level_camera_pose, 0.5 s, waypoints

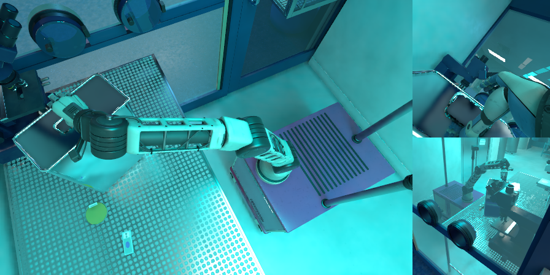R -383 556 297, -52 80 30, -62 -59 51, 81, tips 14 -14 102, 18 82 106, 3 81 106, -11 81 103, -23 80 89. Camera 1887, 1 92 38, 100 -1 0
R404639324448580530438441551081t500500500i500500500m500500500r500500500l500500500

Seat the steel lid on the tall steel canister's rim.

R421629324448580530438441551081t499503501i500507499m500509499r500509499l499507497
